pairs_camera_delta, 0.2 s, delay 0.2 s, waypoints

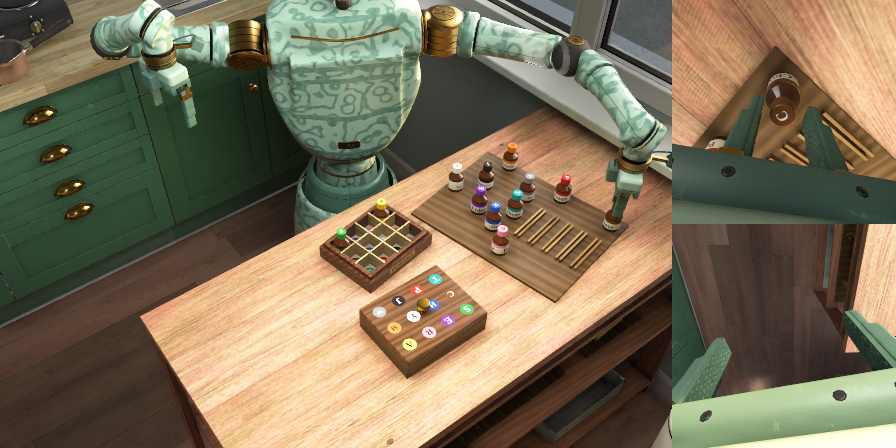R -352 -247 1549, 5 70 71, 72 47 -51, 110. L 647 -44 1636, 4 70 72, -27 70 -66, 39. Base. Camera 1237, -4 -71 -71

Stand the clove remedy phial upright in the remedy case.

R: position x=+0 y=+0 z=+0 rotation rx=-0.1 ry=-0.1 rz=-0.2 | L: position x=+0 y=+1 z=+1 rotation rx=-0.6 ry=-0.1 rz=+0.1 grip=-27 | base forward=-1 left=+0 turn_left=+0.0
